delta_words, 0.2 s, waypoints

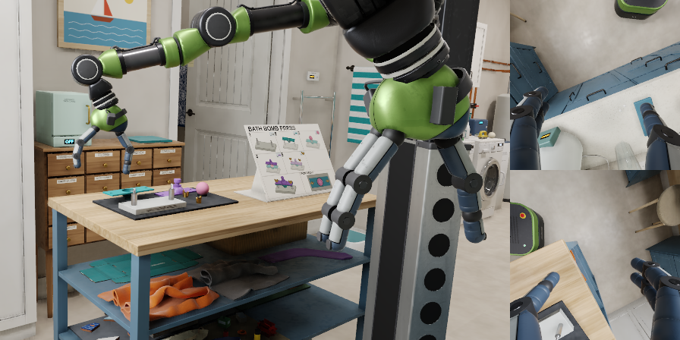R -370 223 1243, -9 98 -17, -91 -15 -39, 102, tips 0 -61 146, 12 59 147, -12 59 147. L 149 125 454, 0 100 0, 97 0 24, 126, tips 0 75 145, 12 -74 147, -12 -74 147. Base. Camera 420, 1 17 99, 100 -6 0

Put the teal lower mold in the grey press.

R left 31 down 19 away 22 tipnear 6 ccw 10 tipleft 6 close 20t500512500i500488500m500488500 L right 0 tipaway 0 B500500501
